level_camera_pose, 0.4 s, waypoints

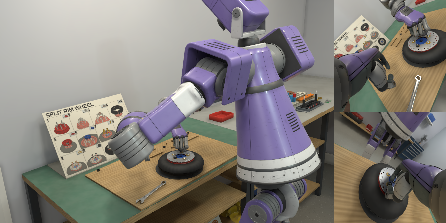R 30 641 1380, -2 99 -15, 44 -12 -89, 6, tips 17 32 107, 18 62 108, 6 43 74, -10 40 66. L -111 588 1217, 0 100 0, 24 0 -97, 9, tips 17 -30 106, 18 -64 108, 6 -43 74, -10 -40 66. Base. Camera 709, -1 31 95, 100 5 0
R507660595498599485544488411006t500500500i500500500m500500500r500500500 L472647554500600500524500403009t500500500i500500500m500500500r500500500 B500500500

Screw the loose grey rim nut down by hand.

R507660595498599486543489410002t501505499i501495500r500501499 Li501500500
